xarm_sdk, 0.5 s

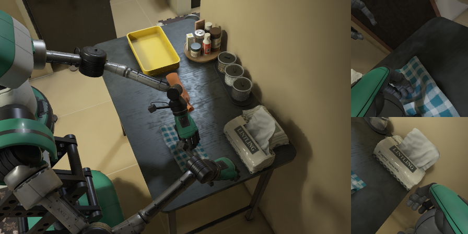R 585 -337 122, 0 -1 -100, 96 26 0, 50, tips 15 15 124, 21 79 125, 4 79 125, -13 80 122, -27 82 109. L 553 -100 16, 1 -3 -100, -3 100 -3, 39, tips 14 -16 125, 21 -70 126, 4 -72 125, -13 -72 122, -27 -73 109. Base. Camera 278 -775 1127, 21 58 -79, 93 -37 -2
right.set_servo_cartesian([584.6, -337.5, 122.1, 179.9, 0.6, 105.2])
right.set_gripper_position(439)
right.move_thumb(15.3, 14.7, 123.8)
right.move_index(21.2, 79.4, 125.1)
right.move_middle(4.3, 79.2, 125.1)
right.move_ring(-12.9, 79.5, 121.8)
right.move_little(-27.2, 81.9, 109.2)
left.set_servo_cartesian([553.1, -100.1, 16.3, -178.5, 0.4, -178.4])
left.set_gripper_position(349)
left.move_thumb(14.4, -16.3, 124.5)
left.move_index(20.9, -69.9, 125.7)
left.move_middle(4.3, -71.6, 125.2)
left.move_ring(-13.0, -72.2, 121.8)
left.move_little(-27.4, -72.9, 109.2)
base.move(0.0, 0.0, 0.0)

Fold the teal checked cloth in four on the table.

right.set_servo_cartesian([584.8, -337.5, 121.9, 179.9, 0.6, 105.2])
right.set_gripper_position(443)
right.move_thumb(15.2, 14.5, 123.8)
right.move_index(21.2, 79.2, 124.7)
right.move_middle(4.3, 78.8, 125.8)
right.move_ring(-12.9, 79.7, 121.8)
right.move_little(-27.2, 82.0, 109.1)
left.set_servo_cartesian([552.7, -107.0, 14.0, -178.5, 0.3, -178.4])
left.set_gripper_position(185)
left.move_thumb(14.8, -25.5, 124.6)
left.move_index(20.9, -57.5, 125.8)
left.move_middle(4.4, -62.3, 125.3)
left.move_ring(-12.0, -60.8, 121.8)
left.move_little(-27.5, -63.3, 109.2)
base.move(0.0, -0.2, 0.0)
